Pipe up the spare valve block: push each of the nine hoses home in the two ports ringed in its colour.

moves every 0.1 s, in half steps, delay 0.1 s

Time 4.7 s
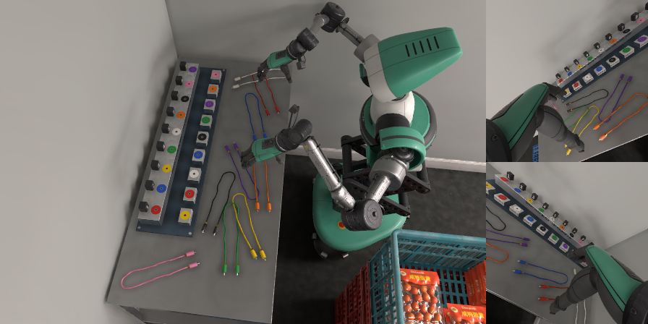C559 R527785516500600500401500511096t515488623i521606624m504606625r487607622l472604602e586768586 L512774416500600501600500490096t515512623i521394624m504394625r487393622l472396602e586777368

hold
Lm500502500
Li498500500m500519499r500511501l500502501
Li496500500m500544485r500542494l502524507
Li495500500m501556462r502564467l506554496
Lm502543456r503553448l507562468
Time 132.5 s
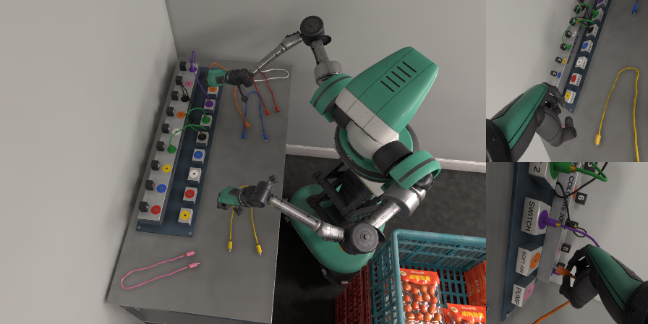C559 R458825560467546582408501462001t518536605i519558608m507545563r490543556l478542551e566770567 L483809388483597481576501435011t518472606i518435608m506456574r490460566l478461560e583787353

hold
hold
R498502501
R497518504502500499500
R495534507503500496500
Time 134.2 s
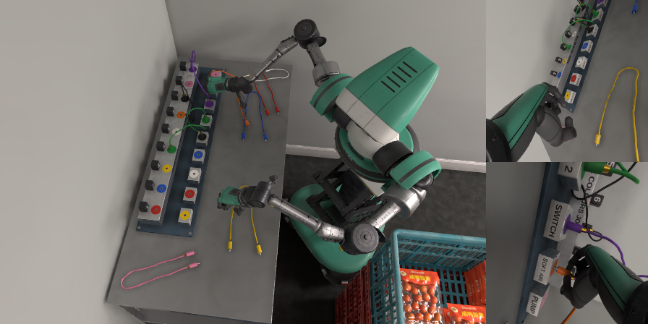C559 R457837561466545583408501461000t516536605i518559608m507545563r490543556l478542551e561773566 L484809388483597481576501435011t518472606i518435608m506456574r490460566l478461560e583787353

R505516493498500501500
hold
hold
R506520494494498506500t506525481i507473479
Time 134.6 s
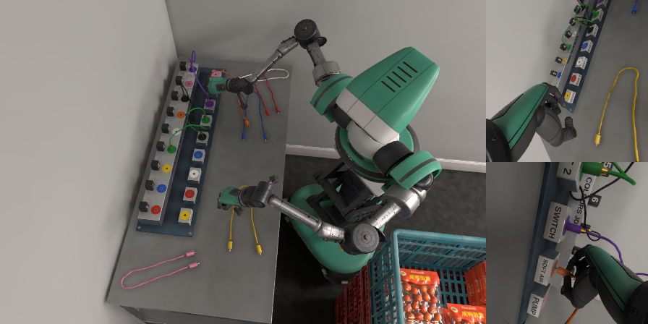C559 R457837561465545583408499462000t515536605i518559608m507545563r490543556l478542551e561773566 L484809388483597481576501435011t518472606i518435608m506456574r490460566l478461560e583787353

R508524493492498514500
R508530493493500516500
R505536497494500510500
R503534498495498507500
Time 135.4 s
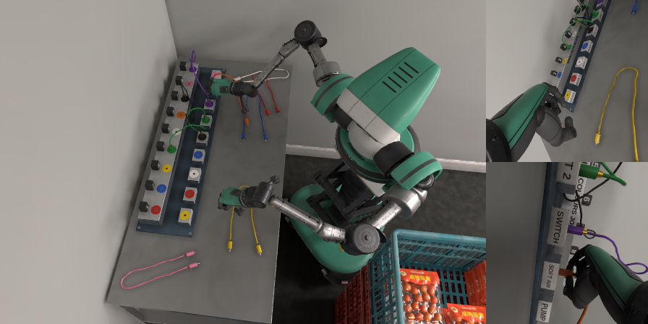C559 R457840560457543579410480462000t511538604i518560608m507545563r490543556l478542551e561775567 L484809388482597481576501435011t518472606i518435608m506456574r490460566l478461560e583787353

R503524501
R500516500502500487500
R499504498507500476500
R499498498509498475500
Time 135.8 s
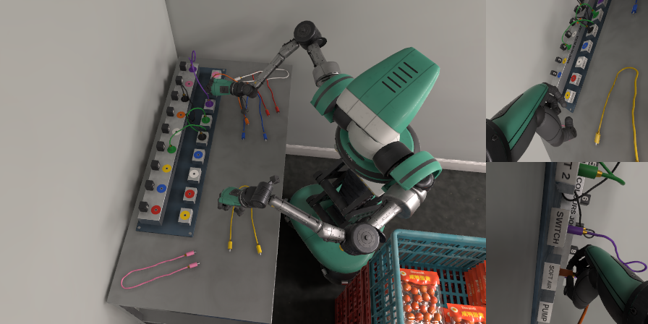C559 R457840560459545580409484463000t512538604i518560608m507545563r490543556l478542551e562775567 L484809388483597481576501435011t518472606i518435608m506456574r490460566l478461560e583787353

R501492497508498482500
R501492497
R503494496503500496500
hold
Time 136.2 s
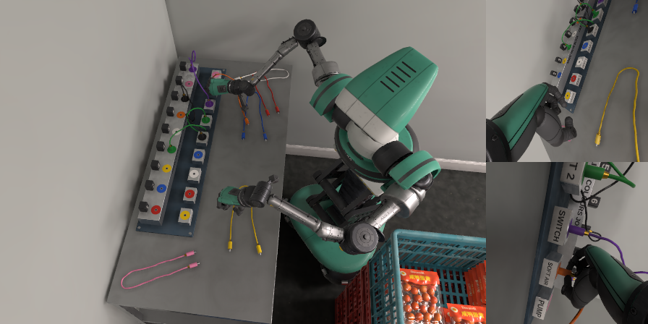C559 R457839560464545582408495461000t515537605i518560608m507545563r490543556l478542551e562774566 L483809388483597481576501435011t518472606i518435608m506456574r490460566l478461560e583787353

hold
R502498499
hold
hold
hold
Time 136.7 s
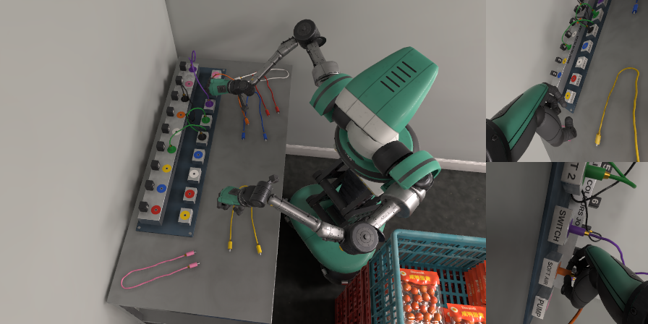C559 R457839560464545582408496461000t515537605i518560608m507545563r490543556l478542551e561774566 L483809388483597481576501435011t518472606i518435608m506456574r490460566l478461560e583787353

R502498499t505524481
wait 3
Rt504524483i506473480
Rt502512492i503485492
R501496497t500499500i500499500
Ri500501500
Rt500499500i499502500
R502498499t500499499i500502499
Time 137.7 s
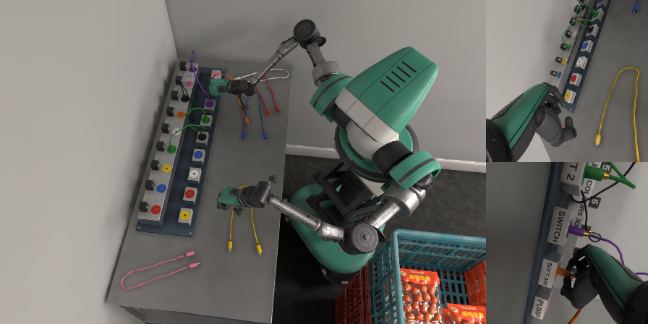C559 R457839560464545582408496461003t515535606i518561609m507545563r490543556l478542551e561774566 L483809388483597481576501435011t518472606i518435608m506456574r490460566l478461560e583787353

Rt500497499i500503499
Rt501493500i500505499m500499504r500499502l500499501
Rm500498507r500498506l501498505
Rt501496501i499502500m500498508r500499504l500498504
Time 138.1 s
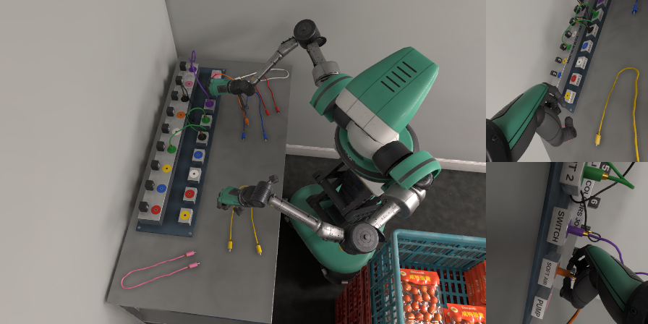C559 R457839560464545582408496461009t516530605i518565608m507544565r490542556l478541551e561773566 L484809388483597481576501435011t518472606i518435608m506456574r490460566l478461560e583787353

Rt501499501m499500506r500499507l501498504
Ri500499500m499501504l501499504
Rm500501503r500499505l501500504
R510490490497500499500r500500502
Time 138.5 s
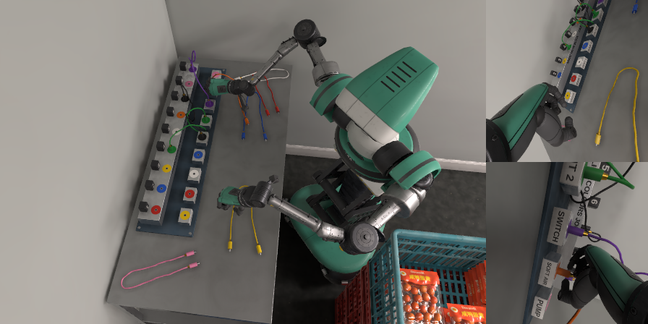C559 R458839560464545582408496461012t517528606i517566608m506543573r490541564l479539557e561773566 L484809388483597481576501435011t518472606i518435608m506456574r490460566l478461560e583787353

R523476476494500497500m500500501r500500502
R533468473484500493500r500500501l500500501
R535472481474500489500
R533480489467500486500
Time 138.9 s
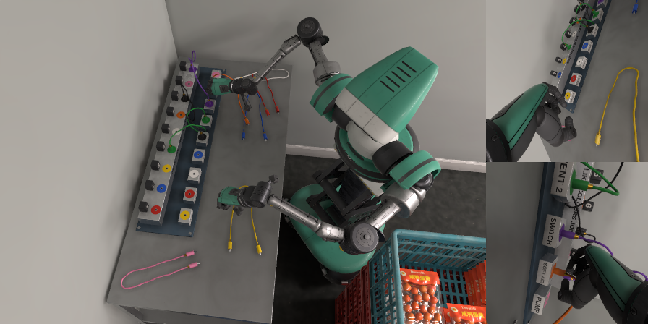C559 R463834555466553578408496462012t517528606i518566608m506543574r490540566l479539559e568769567 L483809388483597481576501435011t518472606i518435608m506456574r490460566l478461560e583787353

R532486491464500485500
R533490489464500485500
R534492488464500485500
R535494485464500485500
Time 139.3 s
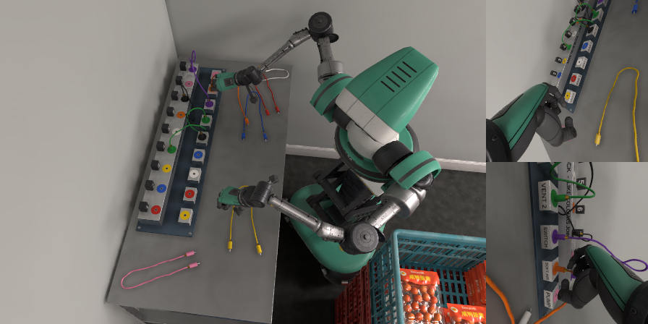C559 R471832552473576559407496462012t517528606i518566608m506543574r490540566l478539560e578763566 L484809388483597481576501435011t518472606i518435608m506456574r490460566l478461560e583787353

R536496482464500484500e532476491
R535498481464500484500
R536500478464500485500
R536504473464500485500
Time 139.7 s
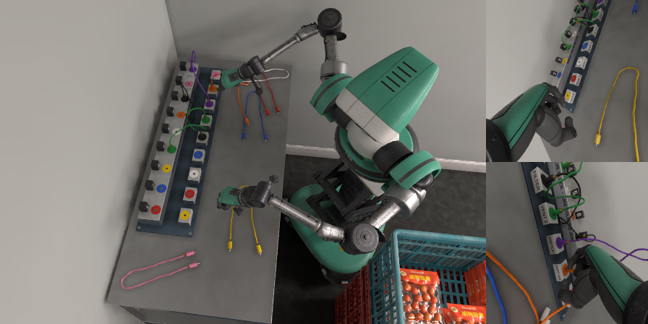C559 R479833547482591537407497463012t517528606i518566608m506543574r490540566l478539560e584758564 L484809388483597481576501435011t518472606i518435608m506456574r490460566l478461560e583787353

R533504468464500485500
R532506466464502484500
R532510464464500484500
R532512462464500484500
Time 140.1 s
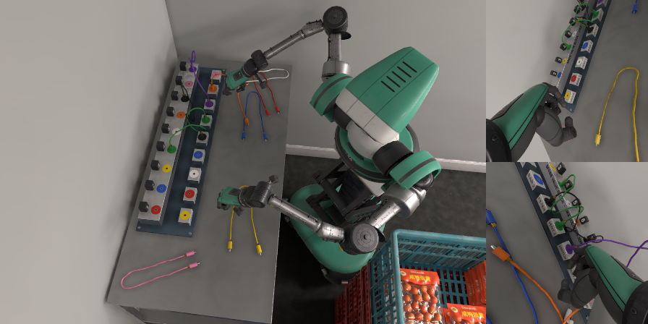C559 R485834540491598515407497464012t517528606i518566608m506543574r490540566l478539560e588758564 L484809388483597481576501435011t518472606i518435608m506456574r490460566l478461560e583787353

R528514459464500485500
R525516459464500485500
R525520459464500484500
R522522461464500484500
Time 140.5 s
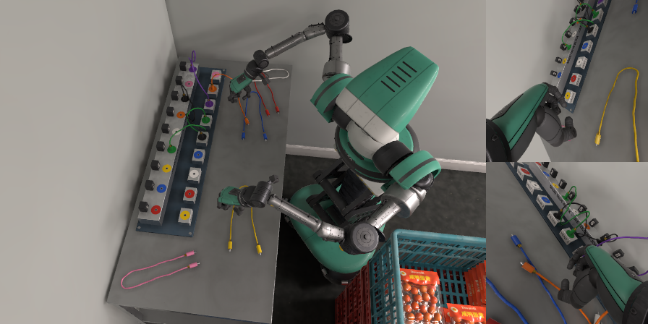C559 R492837531502599489407498464012t517528606i518566608m506543574r490540566l478539560e590766567 L484809388483597481576501435011t518472606i518435608m506456574r490460566l478461560e583787353

R519524460466500484500
R515528462466500484500
R515534464467500486500
R512538473474500489500
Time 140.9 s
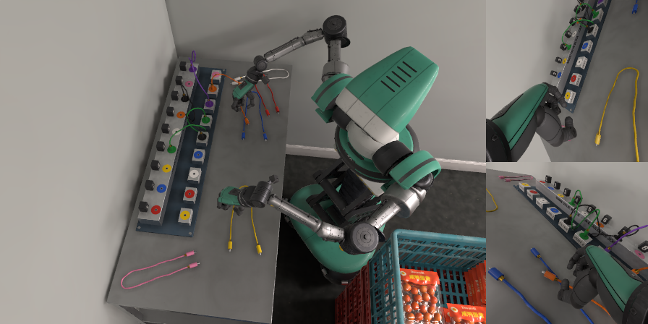C559 R496844520514591462407499464012t517528606i518566608m506543574r490540566l478539560e589775569 L484809388483597481576501435011t518472606i518435608m506456574r490460566l478461560e583787353

R506536483
R502526492496500497500
hold
hold
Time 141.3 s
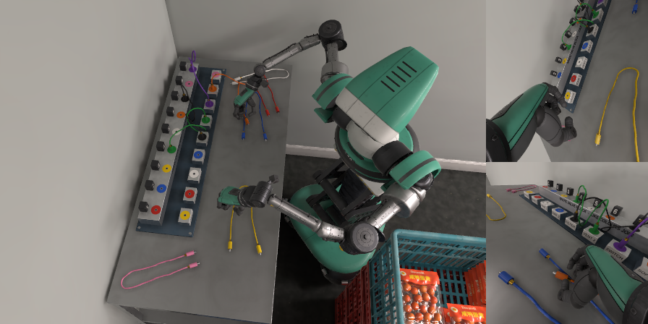C559 R497849517517588456407500464012t517528606i518566608m506543574r490540566l478539560e587778570 L484809388483597481576501435011t518472606i518435608m506456574r490460566l478461560e583787353

hold
hold
R502502499499506503500
R502506499499510503500
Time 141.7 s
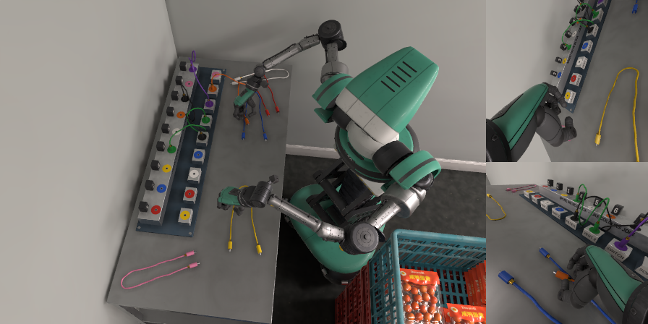C559 R497850517515588455406499467012t517528606i518566608m506543574r490540566l478539560e587778570 L483809388483597481576501435011t518472606i518435608m506456574r490460566l478461560e583787353

R502512499
R500516500
R498516501500502500500
R498514501
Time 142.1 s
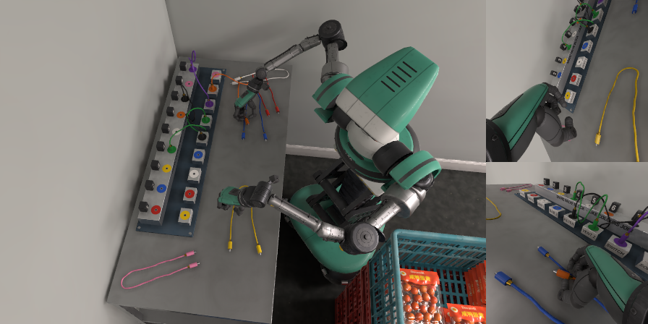C559 R497853517513588455405499469012t517528606i518566608m506543574r490540566l478539560e587778570 L483809388483597481576501435011t518472606i518435608m506456574r490460566l478461560e583787353

R501508502500500500500
R502502499
hold
Rt500503500i500497500
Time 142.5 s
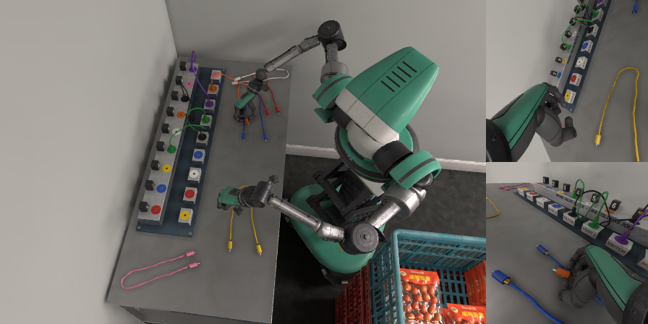C559 R497854517513588455405499469012t517528606i518566608m506543574r490540566l478539560e587778570 L484809388483597481576501435011t518472606i518435608m506456574r490460566l478461560e583787353

Rt500505500i500495500
hold
Ri501495500
Rt501497500i501494500
